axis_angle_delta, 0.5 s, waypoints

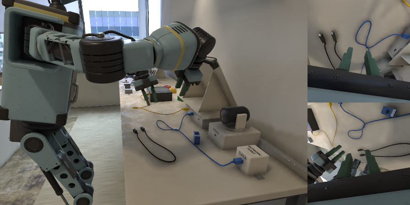R 496 -325 233, -5 54 -84, 7 -84 -54, 32. L 433 -134 130, 26 -27 -93, 96 1 26, 30. Base. Camera 199 -992 417, 26 91 -31, 96 -28 -1

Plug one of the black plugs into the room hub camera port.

right position: 0.4 3.4 2.9; rotation: 0.67 0.61 0.41 13.0
left position: -5.0 -1.4 -5.2; rotation: 0.28 0.74 0.61 20.9
base: 0.0 0.0 0.0
